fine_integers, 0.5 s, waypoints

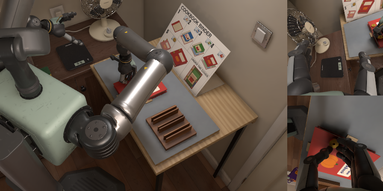R 539 15 68, 0 0 -100, 100 4 0, 7, tips 0 -15 144, 23 14 146, 0 10 146, -23 9 146. L 518 293 286, 79 -19 -58, -50 -75 -43, 126, tips 0 76 145, 23 -74 147, 0 -74 147, -23 -74 147. Base. Camera -189 -572 1195, 49 33 -81, 55 -83 0
53916,1485,6823,-21719,-22687,-5,712,0,-1520,14420,2303,1358,14647,0,962,14592,-2303,901,14556,51751,29276,28612,-24694,10309,-13535,12610,0,7573,14487,2303,-7408,14653,0,-7408,14653,-2303,-7408,14653,0,0,0

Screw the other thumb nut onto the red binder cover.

54026,1537,6838,-20809,-23529,32,946,0,-1634,14421,2303,1467,14645,0,1056,14583,-2303,1001,14556,51755,29235,28604,-24690,10313,-13525,12610,0,7576,14485,2303,-7410,14652,0,-7410,14652,-2303,-7410,14652,1,-2,-2
